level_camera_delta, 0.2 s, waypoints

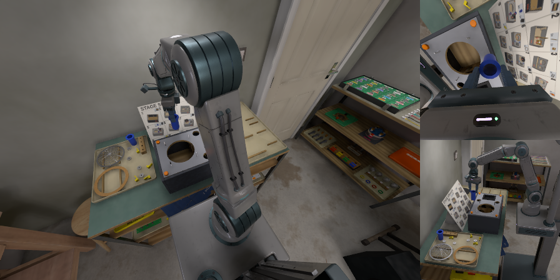R -177 446 522, -1 100 0, -13 0 99, 48. Base. Camera 1599, 0 77 64, 100 0 0

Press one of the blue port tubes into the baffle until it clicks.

R553515509500499499490 B500500500
